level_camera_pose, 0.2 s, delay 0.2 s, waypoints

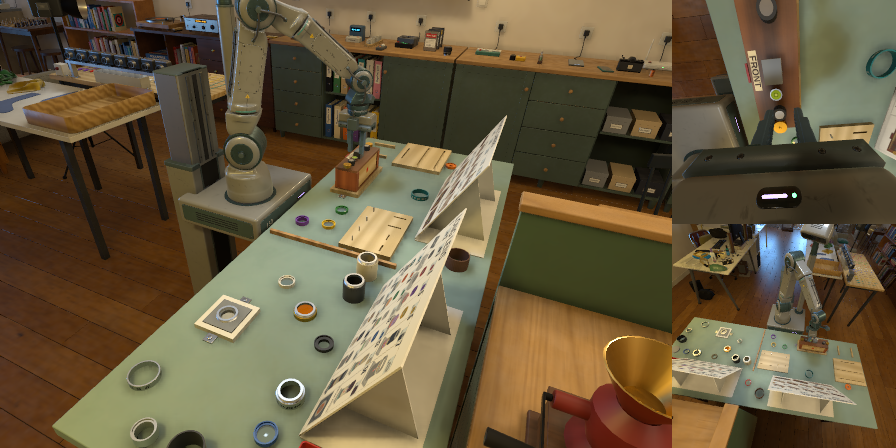R 75 534 1286, 0 100 0, 91 0 -42, 28. Base. Camera 680, 1 54 84, 100 -2 0
R519634571500600500591500458028 B500500500

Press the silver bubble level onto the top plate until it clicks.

R519619549500600500591500458048
